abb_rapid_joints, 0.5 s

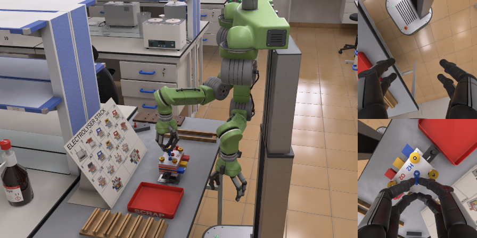R joints -43 -22 78 50 51 -136 63, 373 77 148, 0 0 -100, 86 51 0, 3, tips 18 -10 146, 18 8 146, -18 4 146, -18 -6 146. L joints 78 -68 57 117 51 -135 -61, 113 347 131, 0 0 -100, -83 56 0, 93, tips 18 54 147, 18 -54 147, -18 -55 146, -18 55 147. Torso joints 830. Base. Camera 180 1517 1076, 8 -88 -48, -100 -8 -4
T_ROB_R: MoveAbsJ [-43.3,-21.6,78.3,49.7,50.5,-135.5,63.2], vmax, fine, tool0;
T_ROB_R: g_MoveTo 2.6;
T_ROB_R: Set_thumb [18.1,-10.2,146.1];
T_ROB_R: Set_index [18.4,8.4,146.2];
T_ROB_R: Set_middle [-18.4,4.4,145.9];
T_ROB_R: Set_ring [-18.4,-6.2,145.6];
T_ROB_L: MoveAbsJ [77.7,-67.6,57.4,116.7,50.7,-135.5,-60.9], vmax, fine, tool0;
T_ROB_L: g_MoveTo 92.6;
T_ROB_L: Set_thumb [18.4,54.2,146.6];
T_ROB_L: Set_index [18.4,-54.4,146.7];
T_ROB_L: Set_middle [-18.4,-54.6,146.5];
T_ROB_L: Set_ring [-18.4,54.8,146.5];
Set_torso [830.2];
Set_base [0.0,0.0,0.0];

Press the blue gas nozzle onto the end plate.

T_ROB_R: MoveAbsJ [-44.1,-20.7,75.2,50.0,48.2,-132.1,61.5], vmax, fine, tool0;
T_ROB_R: g_MoveTo 0.0;
T_ROB_R: Set_thumb [18.1,3.3,139.4];
T_ROB_R: Set_index [18.4,-11.4,136.4];
T_ROB_R: Set_middle [-18.4,-12.9,136.4];
T_ROB_R: Set_ring [-18.4,10.8,137.2];
T_ROB_L: MoveAbsJ [77.6,-67.6,57.5,116.6,50.7,-135.5,-60.8], vmax, fine, tool0;
T_ROB_L: g_MoveTo 92.9;
T_ROB_L: Set_thumb [18.4,54.1,146.6];
T_ROB_L: Set_index [18.4,-54.9,146.6];
T_ROB_L: Set_middle [-18.4,-55.1,146.4];
T_ROB_L: Set_ring [-18.4,55.5,146.4];
